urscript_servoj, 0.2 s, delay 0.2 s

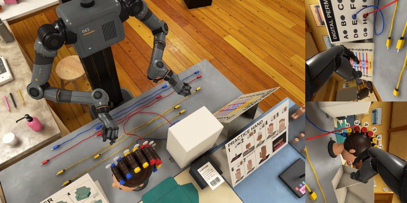R joints 5 41 -43 117 -36 -70 33, 545 -231 169, 45 -62 -65, 89 35 28, 12, tips 17 27 124, 25 66 125, 6 44 74, -13 40 67. L joints -1 40 -37 116 -36 -73 20, 520 297 152, 30 78 -55, -95 31 -9, 12, tips 17 -26 124, 25 -66 125, 6 -44 75, -13 -40 66. Torso joints 710. Camera 1031 -274 1196, -45 29 -84, 56 83 -1
servoj([0.0944, 0.7217, -0.7494, 2.0395, -0.6198, -1.2144, 0.5815]) # right
rq_move(223) # right
set_thumb([0.017, 0.027, 0.124]) # right
set_index([0.025, 0.066, 0.125]) # right
set_middle([0.006, 0.044, 0.074]) # right
set_ring([-0.013, 0.040, 0.067]) # right
servoj([-0.0115, 0.6978, -0.6427, 2.0246, -0.6247, -1.2764, 0.3435]) # left
rq_move(222) # left
set_thumb([0.017, -0.026, 0.124]) # left
set_index([0.025, -0.066, 0.125]) # left
set_middle([0.006, -0.044, 0.075]) # left
set_ring([-0.013, -0.040, 0.066]) # left
set_torso([0.710])

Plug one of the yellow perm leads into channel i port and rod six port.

servoj([0.0884, 0.5784, -0.7177, 1.8475, -0.6819, -1.4646, 0.6774]) # right
set_thumb([0.017, 0.026, 0.124]) # right
set_middle([0.006, 0.044, 0.075]) # right
set_ring([-0.013, 0.041, 0.066]) # right
servoj([-0.1094, 0.6490, -0.4971, 1.9124, -0.6832, -1.3870, 0.5998]) # left
